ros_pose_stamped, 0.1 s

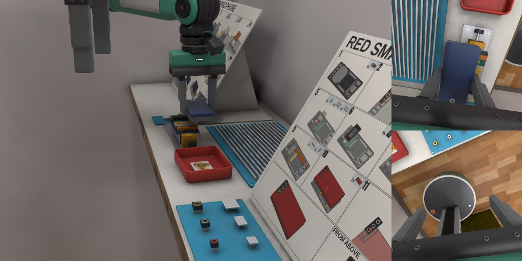R 368 -146 256, 0 0 -100, 0 -100 0, 110. L 503 235 74, 1 1 -100, -98 -19 -1, 49. Camera 482 -724 356, 2 94 -33, 100 -2 0
right_pose: {position: {x: 0.3677, y: -0.1458, z: 0.2563}, orientation: {x: 1.000, y: 0.000, z: -0.001, w: 0.000}}
right_gripper: {position: 0.1100}
left_pose: {position: {x: 0.5028, y: 0.2351, z: 0.0739}, orientation: {x: -0.771, y: 0.636, z: 0.000, w: 0.005}}
left_gripper: {position: 0.0492}

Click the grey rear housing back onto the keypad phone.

right_pose: {position: {x: 0.3676, y: -0.1459, z: 0.2564}, orientation: {x: 1.000, y: 0.000, z: -0.001, w: 0.001}}
left_pose: {position: {x: 0.4758, y: 0.2423, z: 0.0669}, orientation: {x: -0.772, y: 0.636, z: 0.002, w: 0.003}}
left_gripper: {position: 0.0386}
